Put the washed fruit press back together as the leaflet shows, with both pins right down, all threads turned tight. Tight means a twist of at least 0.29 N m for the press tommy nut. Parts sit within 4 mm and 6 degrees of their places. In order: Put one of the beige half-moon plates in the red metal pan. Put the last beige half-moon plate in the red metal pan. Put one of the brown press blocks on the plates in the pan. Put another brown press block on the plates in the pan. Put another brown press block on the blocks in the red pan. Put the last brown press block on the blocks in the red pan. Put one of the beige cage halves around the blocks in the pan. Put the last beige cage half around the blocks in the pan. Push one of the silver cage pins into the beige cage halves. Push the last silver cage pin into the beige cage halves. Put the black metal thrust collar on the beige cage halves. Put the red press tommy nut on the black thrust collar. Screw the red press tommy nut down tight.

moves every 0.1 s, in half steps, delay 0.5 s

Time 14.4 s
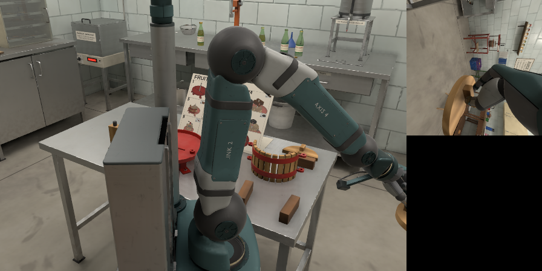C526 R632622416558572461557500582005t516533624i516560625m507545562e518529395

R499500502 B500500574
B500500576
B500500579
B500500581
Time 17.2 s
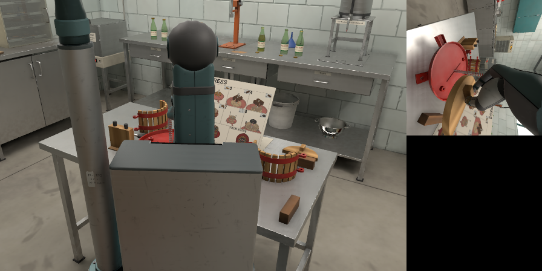C526 R488622527544572554423500563005t516533624i516560625m507545562e499529413

hold
B500500500
B500500504
B500500512
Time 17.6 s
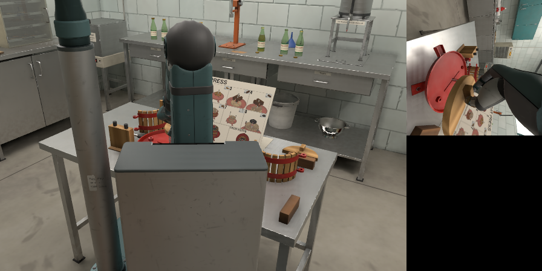C526 R480622527541572557419500559005t516533624i516560625m507545562e498529413

B500500525
B500500537
R498500499 B500500548
B500500557
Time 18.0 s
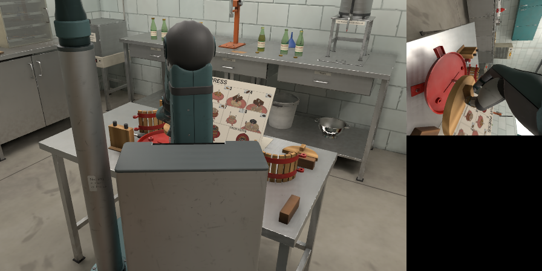C526 R480622527541572557419500558005t516533624i516560625m507545562e498529413

B500500565
B500500570
R498498499 B500500574
B500500576
